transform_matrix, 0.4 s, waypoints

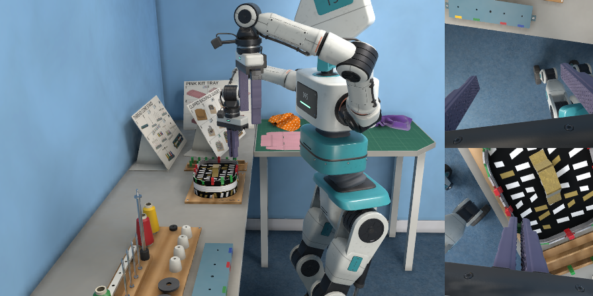R 376 -212 141, -1 -1 -100, 64 -77 1, 7. L 431 329 463, 0 0 -100, 0 -100 0, 128. Base. Camera 705 1496 790, -15 -93 -34, -98 18 -4
right matrix: 0.771 0.637 -0.007 0.376 0.637 -0.771 -0.013 -0.212 -0.014 0.006 -1.000 0.141; gripper: 0.007
left matrix: 1.000 0.000 0.001 0.431 0.000 -1.000 0.000 0.329 0.001 0.000 -1.000 0.463; gripper: 0.128
base: 0.000 0.000 0.000

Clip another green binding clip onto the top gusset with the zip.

right matrix: 0.539 0.842 -0.004 0.390 0.842 -0.539 0.000 -0.134 -0.003 -0.003 -1.000 0.138; gripper: 0.000
left matrix: 1.000 0.001 0.001 0.430 0.001 -1.000 -0.001 0.329 0.001 0.001 -1.000 0.463
